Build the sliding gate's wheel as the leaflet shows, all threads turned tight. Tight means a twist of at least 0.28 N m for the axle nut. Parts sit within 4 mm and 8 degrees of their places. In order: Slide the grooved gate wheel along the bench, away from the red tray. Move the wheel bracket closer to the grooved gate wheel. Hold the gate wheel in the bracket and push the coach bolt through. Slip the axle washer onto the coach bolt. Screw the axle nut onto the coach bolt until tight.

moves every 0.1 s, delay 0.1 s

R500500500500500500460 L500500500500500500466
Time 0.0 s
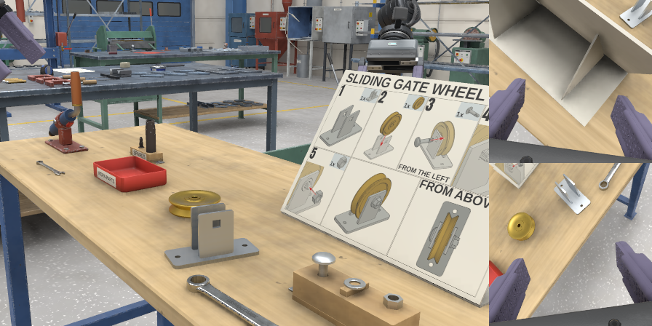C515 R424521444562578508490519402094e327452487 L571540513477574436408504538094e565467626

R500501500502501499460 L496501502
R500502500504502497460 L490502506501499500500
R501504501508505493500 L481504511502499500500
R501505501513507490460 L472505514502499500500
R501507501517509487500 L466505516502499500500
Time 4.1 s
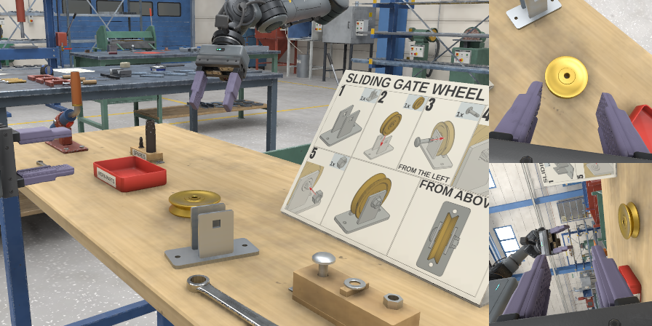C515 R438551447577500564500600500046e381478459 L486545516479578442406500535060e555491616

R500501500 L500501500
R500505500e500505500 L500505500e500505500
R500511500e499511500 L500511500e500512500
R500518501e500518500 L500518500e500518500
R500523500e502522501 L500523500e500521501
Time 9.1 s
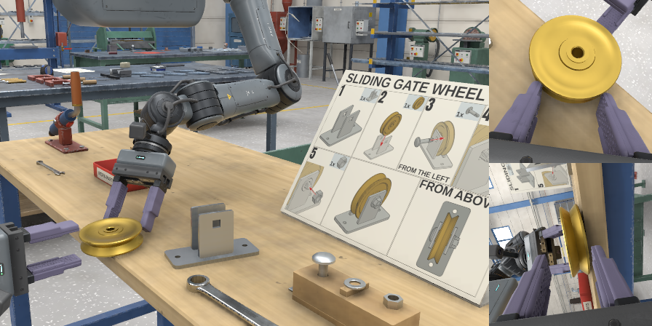C515 R438587447577500564500600500046e381515459 L453589468479578441406500534060e522542569

R514503512 L518478505497488499518
R511503510 L520481500497486499500
R508503506500500500460 L521483496497485499500
R504501502500500500460 L522486493496484499500
R502500500500500500460 L523489491495484499500
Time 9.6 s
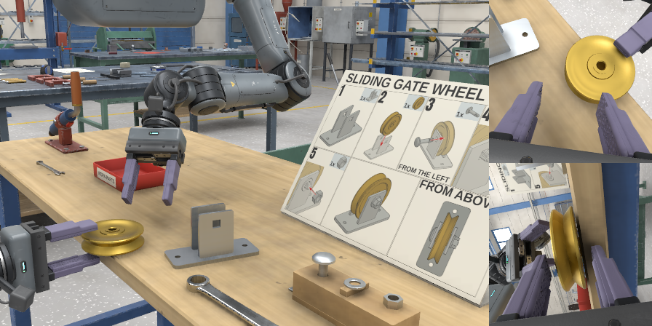C515 R444589452577500563500600500046e380516460 L462578469494575434401503512060e528541571

L523492489494484499500
R500500500 L524494488494485499500
R499500500500500500463 L524496488494485499500
L523498488493485500500e507482481
L522499487493486500500
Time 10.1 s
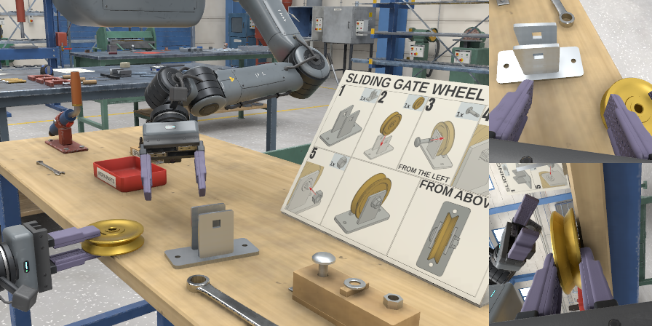C515 R444589452577500563500600500024e380517460 L476573464516568428402504482078e536531561

R499500500 L520499488493486501500
R496494497 L515499490494489501500
R492487494 L510500494496493500500
R488479490 L504499496498497500500
R489478488 L501499497499499500500
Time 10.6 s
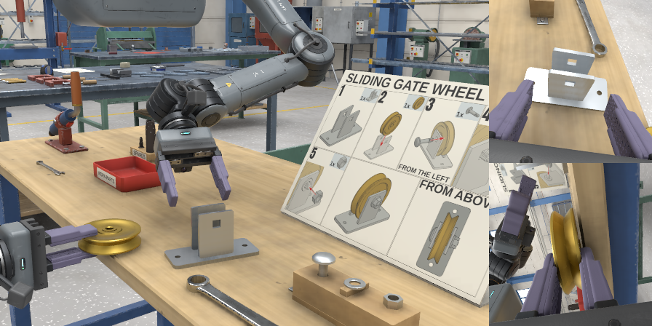C515 R443588452577502564498600499024e378514459 L486573459532559426408500460078e537523552

R494484493
hold
hold
hold
hold
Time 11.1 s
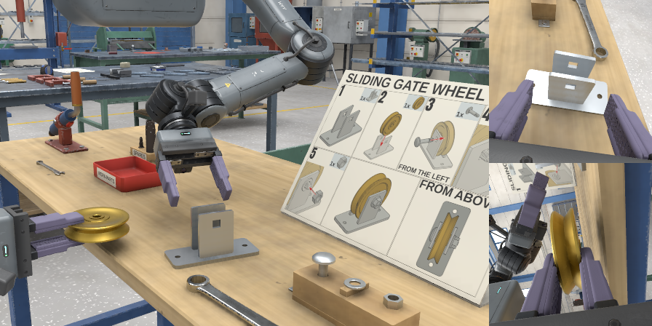C515 R439582449577502563498600499024e374510457 L486573458533559426409499459078e537523552

R500497499502500497500
hold
L500500499
hold
hold
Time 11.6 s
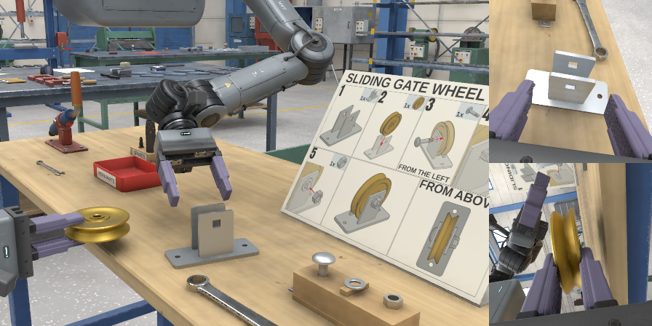C515 R440582449577501564499600500024e374511457 L486573458533559426409499459078e537523552

R499492495499499500500 L501503495
R498486489496497502500 L503506490
R497479480492496505500 L505510483
R497473474489495508500 L507513480
R497470472487496509500 L507512483
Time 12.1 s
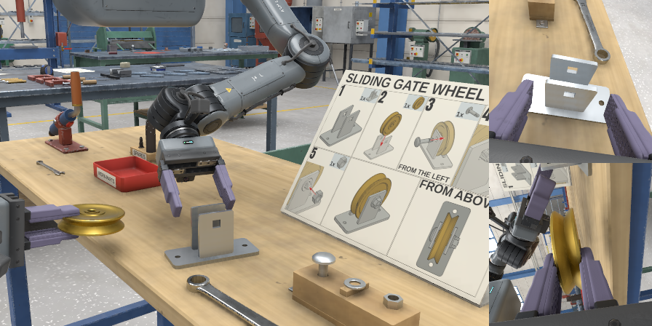C515 R439576443573514567491599488024e373503454 L488577453533559426409500459078e535525552

R497471471487498509500 L505508488500499500460
R497473473488499510500 L502504494501499500460
R497476476488500509500e493474497 L500501498500500500460
R498482482490501506500
R499488489494501504500
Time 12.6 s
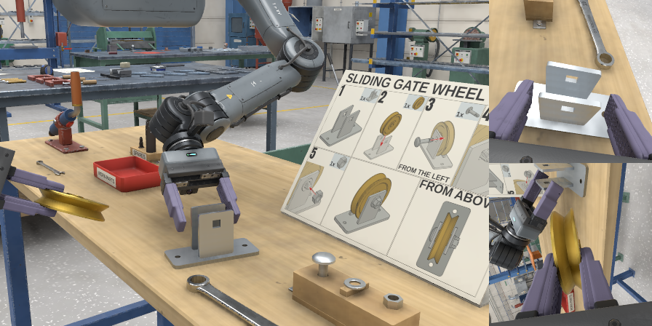C515 R437564429565546560472588462024e368484449 L490580449533559426409500459073e532527552

R500492494498501501500 L500500500500500500460
R500495497500500499500 L500499499500500500490
L500499499500500500490
L500499499500500500490
hold
hold
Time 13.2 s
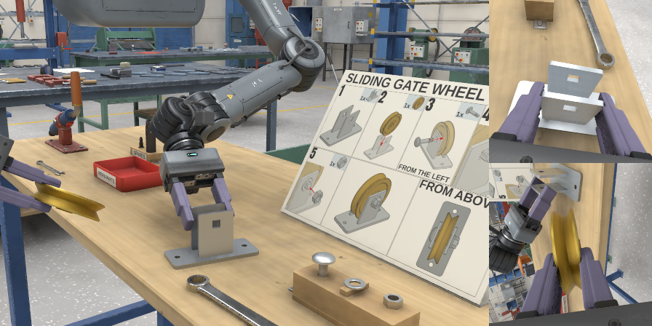C515 R437562427563552558469585458024e366481450 L490580449533559426409500459056e532527552

hold
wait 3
L500498498
hold
R500497499
hold
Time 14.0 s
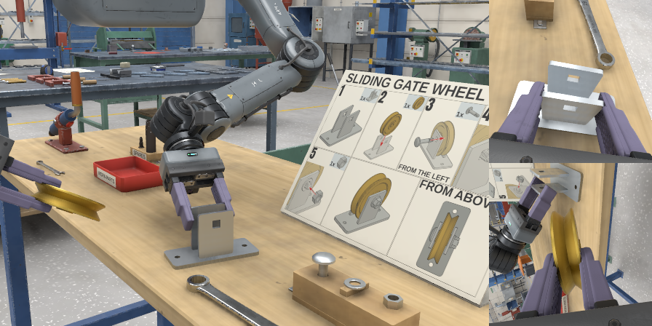C515 R437562427563552558469585458024e366481450 L490580449533559426409500459056e532527552

L500497499
L499493499499501499500
L498488499499504499500
L496486498499509500500
L494487497498513500500
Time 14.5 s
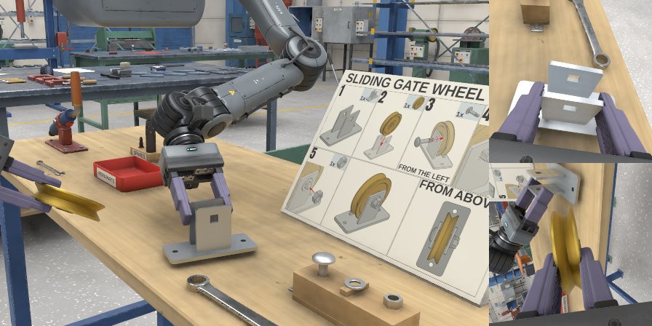C515 R437562427563552558469585458024e366481450 L489577449530559425407500463056e533526552

L492490498497515499500
L490493497498517499500
L489495497498518499500e510500510
L488495498498518499500e510499508
L488496499499517500500e510495504
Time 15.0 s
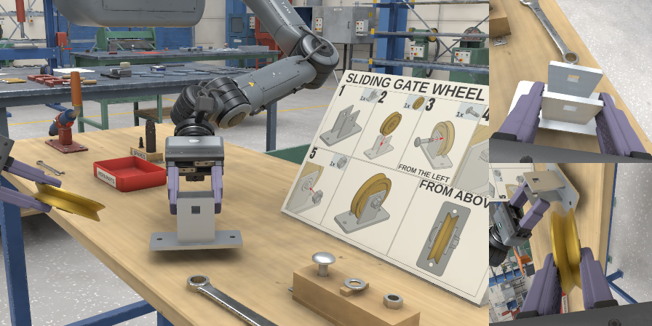C515 R437562427563552558469585458024e366481450 L483574448505557418400500494056e540526558

L488496498499517500500e509493502
L489497497499518499500
L489499497500518499500
L491500498501517499500
L492500498500517500500
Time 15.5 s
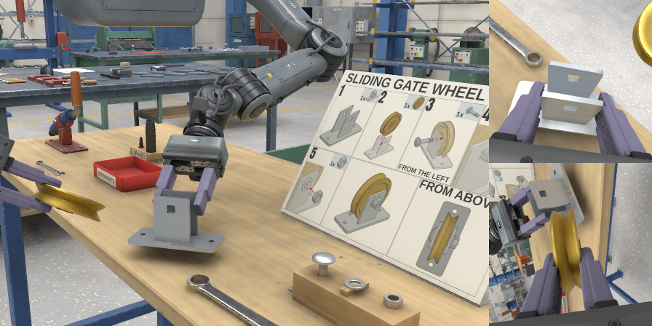C515 R437562427563552558469585458024e366481449 L477574448477558422404501528056e545522559

L493502498500516500500
L495505498501514500500
L497507498501509500500
L499508498499504500500
L499507499
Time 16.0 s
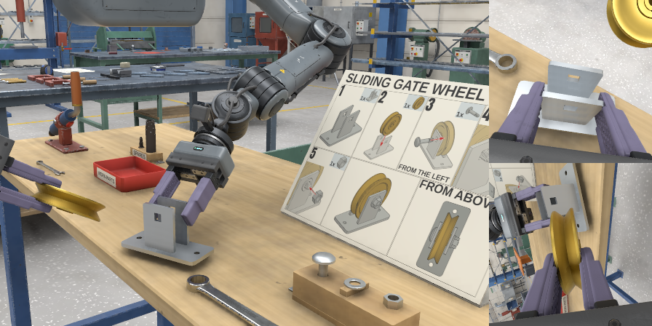C515 R437562427563552558469585458024e366481449 L474577447459559431414500551056e546517555

L499506499500500500522
L500502498500500500500
hold
hold
hold
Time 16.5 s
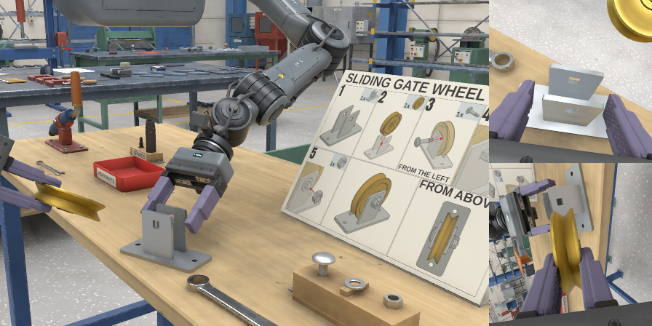C515 R437562427563552558469585458024e366481449 L473579447458559431414500552078e545518555

hold
hold
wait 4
L501500500
hold
L500500499
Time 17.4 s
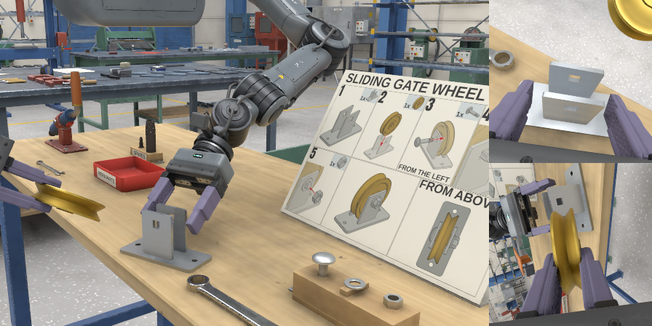C515 R437562427563552558469585458024e366481450 L474580447459559431414500551078e545519555

hold
L500498499
L501490500
L502481501
L505471501500499500500
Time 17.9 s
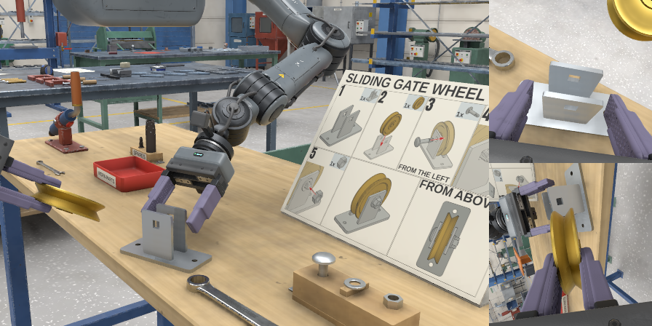C515 R437562427563552558469585458024e366481449 L474578448459559431414500552078e546518555

R501496499 L508467499501497500500
R503496500499499501500 L514473492501494500500
R506495502497498503500 L519483487502491500500
R511493505494497506500 L524489482502489499500
R515491507492496509500 L526493480502489499468
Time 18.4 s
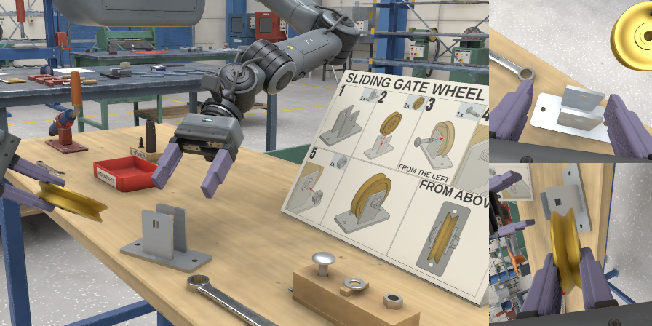C515 R438562428561556557467582454024e366479449 L480564445465560428410499543078e551512555

R519488509490496510500 L528494480501489499500
R521487510489496509500 L529495479501489499500
R522487511490496509500 L529497479502489500500
R524486511489496509500 L529498479501489500500
R526486511488496509500 L530499479501490499500
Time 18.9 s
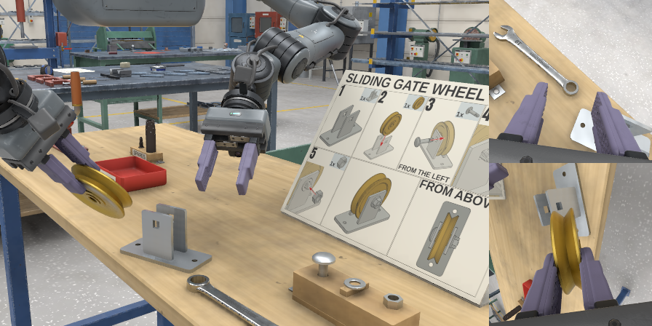C515 R449558434542578546456562435024e366473449 L496561435481563425403499524046e550510552

R525487512488497509500 L529500480501490499500
R524488512488498508500 L530502479501489500500
R524488511488498508500 L529503479501489500500
R523490511488498509500 L528504480500489499500
R522491510487498509500 L528506480500489499500
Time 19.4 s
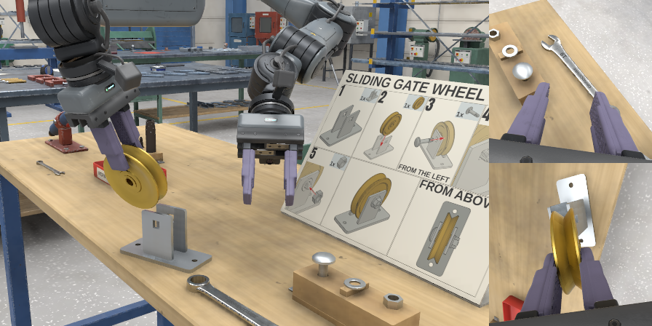C515 R462553441524594525450534420024e377468445 L512562424497565424400499503046e546508546

R518494509487499509500 L527508481501489500500
R515496507487500508500 L523508482500489500500
R511497504490500506500e531484500 L517506486500491500500
R507497502494500503500e524483502 L511505491500494500500
R503496500497500501500 L506502494
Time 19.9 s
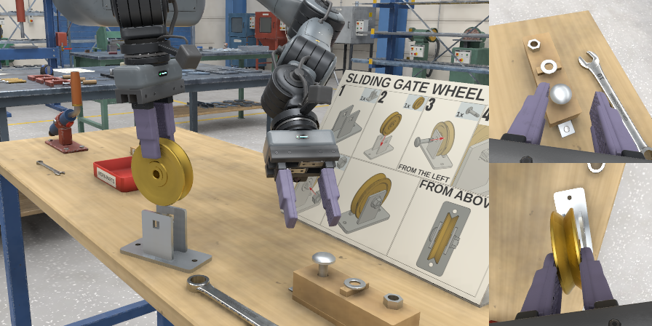C515 R472552446508600501448505414024e396462443 L526566415512566426401500484046e538507540

R500496500499500501500 L501501498500499500500
R500496500499500501500
hold
hold
R499499499 L501502498
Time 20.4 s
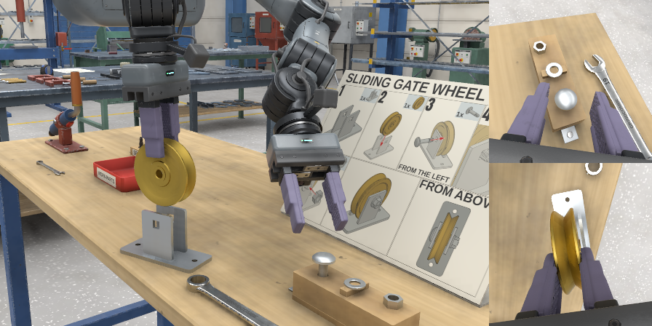C515 R472552446506600497448501414024e399460444 L527567414514566426402500481046e537507538

R499503499e503498501 L501505496
R500509499499500501500e505501500 L501509494
R500511499e505503500 L501512492
R499513500e504506500 L503513491
R499512499e502505500 L502513492500500499500
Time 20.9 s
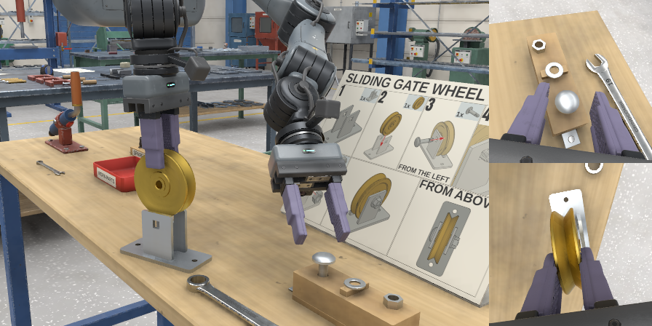C515 R472557446505600497448500414024e401461444 L528571411514566426402500481046e533507536

R499509499 L502509493
R500504499 L501506496
R501500499 L501502497
hold
hold
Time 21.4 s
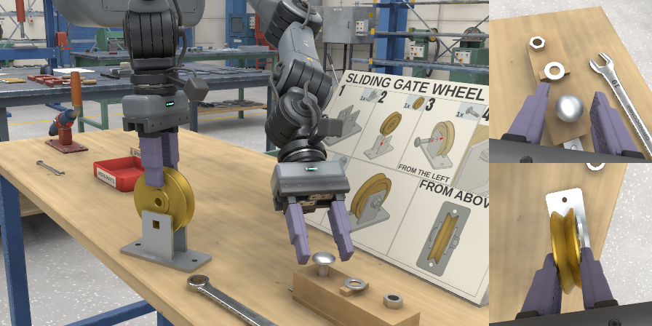C515 R472563446505600497448500414024e401464444 L529576409515566426402501481046e526507533

L499499499500500500460
L500499499500500500460
L500499499500500500460
L500500500500500500460
L500500500500500500471
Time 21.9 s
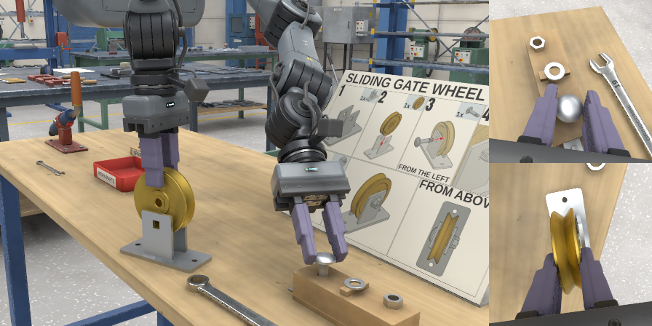C515 R472563446505600497448500414024e402464444 L529576409515566426402501481029e526507533

hold
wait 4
R500496500 L500492499
L500483499500499501500
R500497499499500500500 L500474499500498502500
R500498499 L499470501500497504500
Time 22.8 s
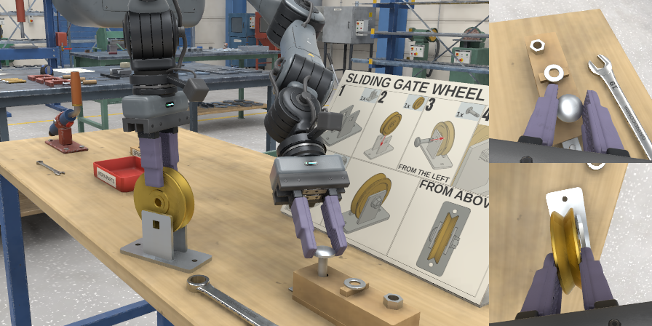C515 R472563447505600497448500414024e401464444 L528573409515566426402500480029e529506533

R500500500 L495477506499493510500
R501501499 L491489513498487516500
R500503499 L486497522498482521500
R500504500 L482500528498478526500
R500504499 L478504535498475529500e500540533
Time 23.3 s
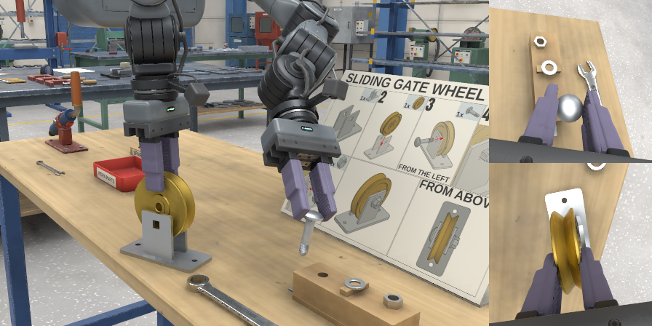C515 R472565446505600496448499414024e402465444 L524563415513567427410477462029e536510540

R500504499 L475506539498474531500
R499505499 L474508541498475531500
R500505499 L474510541498476531500
R501503499 L473512541498476531500
R501500499 L472513540499476531500
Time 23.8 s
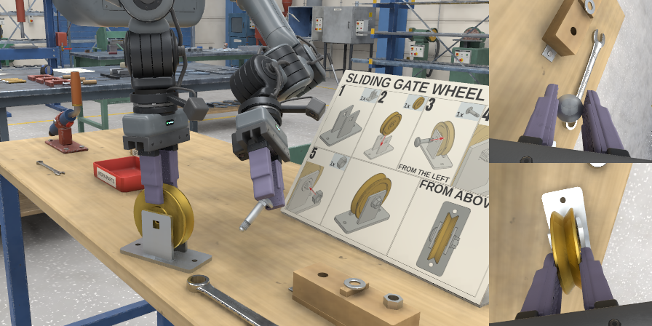C515 R472570446505600496448499414024e403468444 L510567437507570429464436432029e532533561

R500498499 L471514539499476531500
L470514536499475531500e467527543
L471514532500475531500
L473514527500476530500
L478513520500479527500
